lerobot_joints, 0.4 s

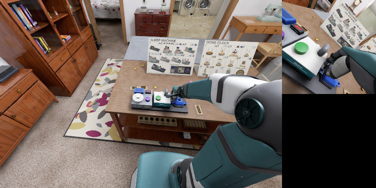R joints 0 2 136 5 0, 487 17 79, 0 0 -100, 100 0 0, 10, tips 15 34 124, 24 59 125, 6 60 125. Torso joints 485. Base. Head 7 50. Camera 17 182 653, 64 8 -76, 12 -99 0
{"j1.pos": -0.2, "j2.pos": 1.9, "j3.pos": 136.2, "j4.pos": 5.0, "j5.pos": 0.4, "grip.pos": 11, "thumb_x.pos": 15.1, "thumb_y.pos": 33.8, "thumb_z.pos": 124.0, "index_x.pos": 24.3, "index_y.pos": 58.6, "index_z.pos": 125.5, "middle_x.pos": 5.9, "middle_y.pos": 59.5, "middle_z.pos": 124.8, "t1.pos": 485.0, "forward.pos": 0.0, "left.pos": 0.0, "turn_left.pos": 0.0, "pan.pos": 6.7, "tilt.pos": 49.6}

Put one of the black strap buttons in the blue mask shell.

{"j1.pos": -0.2, "j2.pos": 2.3, "j3.pos": 136.2, "j4.pos": 4.7, "j5.pos": 0.5, "grip.pos": 0, "thumb_x.pos": 17.6, "thumb_y.pos": 48.3, "thumb_z.pos": 119.2, "index_x.pos": 22.2, "index_y.pos": 49.4, "index_z.pos": 122.3, "middle_x.pos": 5.7, "middle_y.pos": 53.9, "middle_z.pos": 122.6, "t1.pos": 485.0, "forward.pos": 0.0, "left.pos": 0.0, "turn_left.pos": 0.0, "pan.pos": 6.9, "tilt.pos": 49.6}
